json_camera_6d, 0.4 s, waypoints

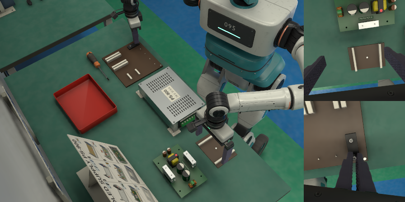R -79 -305 1733, 8 58 81, -28 -77 57, 8. L 209 157 1219, 8 57 82, -56 -65 51, 128. Base. Camera 1267, -8 -58 -81
{"right": {"position": [-0.079, -0.305, 1.733], "rotation": [-0.957, 0.273, -0.099, -0.279, -0.769, 0.575], "gripper": 0.008}, "left": {"position": [0.209, 0.157, 1.219], "rotation": [-0.822, 0.499, -0.274, -0.564, -0.649, 0.510], "gripper": 0.128}, "base": [0.000, 0.000, 0.000]}

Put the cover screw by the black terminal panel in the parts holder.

{"right": {"position": [-0.080, -0.302, 1.732], "rotation": [-0.957, 0.274, -0.099, -0.280, -0.770, 0.574], "gripper": 0.000}, "left": {"position": [0.208, 0.157, 1.219], "rotation": [-0.822, 0.499, -0.274, -0.564, -0.649, 0.510], "gripper": 0.128}, "base": [-0.001, 0.000, 0.000]}
